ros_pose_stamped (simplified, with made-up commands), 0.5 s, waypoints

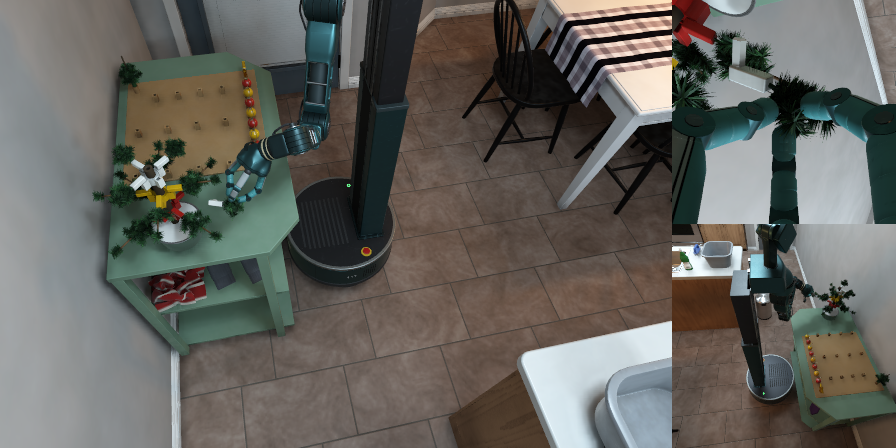R 400 372 1053, 64 38 -67, -56 83 -6, 18, tips 0 -14 151, 19 11 152, -13 7 152. Base. Camera 288 1121 2048, -12 -52 -85, -98 20 2
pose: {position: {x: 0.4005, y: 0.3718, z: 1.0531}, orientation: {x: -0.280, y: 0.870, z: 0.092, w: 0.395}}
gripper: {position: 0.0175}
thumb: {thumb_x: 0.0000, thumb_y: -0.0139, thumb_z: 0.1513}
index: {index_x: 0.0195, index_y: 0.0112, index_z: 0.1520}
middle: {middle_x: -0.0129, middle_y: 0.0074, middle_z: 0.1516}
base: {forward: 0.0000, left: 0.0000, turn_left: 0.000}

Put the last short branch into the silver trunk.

pose: {position: {x: 0.4603, y: 0.3948, z: 1.1375}, orientation: {x: -0.063, y: 0.787, z: 0.252, w: 0.559}}
gripper: {position: 0.0026}
thumb: {thumb_x: 0.0000, thumb_y: -0.0075, thumb_z: 0.1485}
index: {index_x: 0.0077, index_y: 0.0050, index_z: 0.1468}
middle: {middle_x: -0.0023, middle_y: 0.0024, middle_z: 0.1461}
